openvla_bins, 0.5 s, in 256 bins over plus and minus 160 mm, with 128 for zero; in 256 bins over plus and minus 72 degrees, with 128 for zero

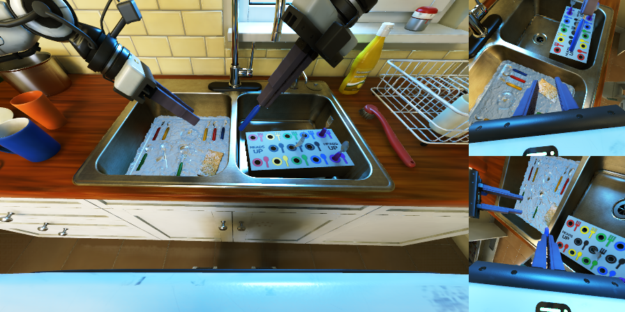R 69 -126 348, -52 56 65, 82 10 57, 4. L -116 -108 412, 57 36 74, 46 61 -65, 40. Base. Head 0 52. Camera 489, 0 -62 -79

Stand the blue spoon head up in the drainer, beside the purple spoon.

203 137 106 126 164 123 0 68 141 183 95 77 98 80 128 128 128 128 128
